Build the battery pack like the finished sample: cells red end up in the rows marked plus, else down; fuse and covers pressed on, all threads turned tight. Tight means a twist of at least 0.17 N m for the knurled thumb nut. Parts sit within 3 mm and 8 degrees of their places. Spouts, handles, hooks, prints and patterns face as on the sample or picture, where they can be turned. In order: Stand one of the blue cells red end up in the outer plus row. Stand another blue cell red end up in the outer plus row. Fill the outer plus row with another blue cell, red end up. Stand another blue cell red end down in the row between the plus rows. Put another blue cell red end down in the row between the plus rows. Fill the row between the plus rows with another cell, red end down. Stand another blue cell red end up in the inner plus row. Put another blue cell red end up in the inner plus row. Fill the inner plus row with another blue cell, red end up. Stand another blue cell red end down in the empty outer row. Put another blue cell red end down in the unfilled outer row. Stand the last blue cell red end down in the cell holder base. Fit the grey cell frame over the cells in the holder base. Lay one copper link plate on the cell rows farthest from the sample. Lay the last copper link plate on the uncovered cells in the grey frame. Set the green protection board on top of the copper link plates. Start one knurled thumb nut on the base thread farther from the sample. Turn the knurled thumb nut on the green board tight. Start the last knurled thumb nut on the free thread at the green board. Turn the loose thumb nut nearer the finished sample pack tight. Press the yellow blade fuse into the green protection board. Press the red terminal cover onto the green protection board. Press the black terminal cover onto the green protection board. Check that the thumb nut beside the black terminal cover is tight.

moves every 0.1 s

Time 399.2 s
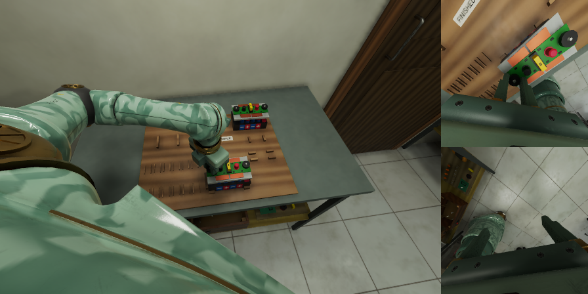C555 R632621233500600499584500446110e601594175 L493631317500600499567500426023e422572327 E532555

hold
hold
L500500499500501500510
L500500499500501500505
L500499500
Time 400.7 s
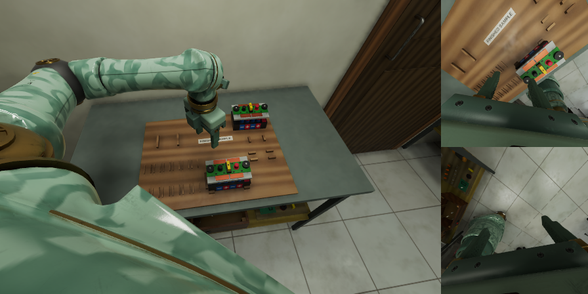C555 R632621233500600499584500446110e601594175 L491611332500600499566499425060e419561331 E532555

hold
hold
hold
hold
hold
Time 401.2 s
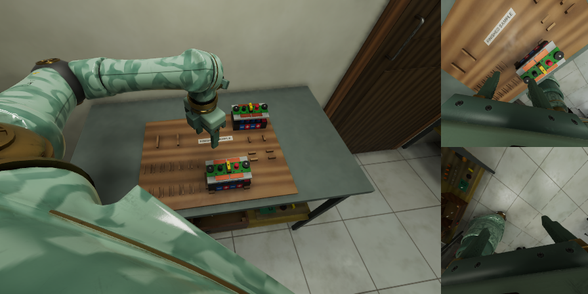C555 R632621233500600499584500446110e601594175 L491611332500600499566499425060e419561331 E532555

hold
hold
hold
hold
hold
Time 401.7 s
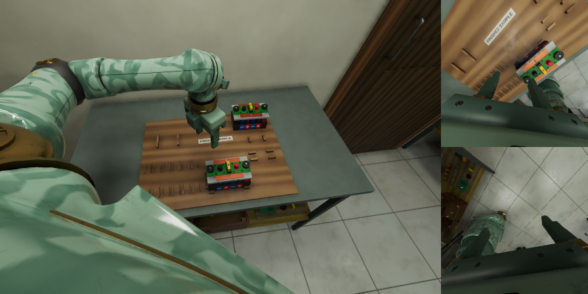C555 R632621233500600499584500446110e601594175 L491611332500600499566499425060e419561331 E532555

done
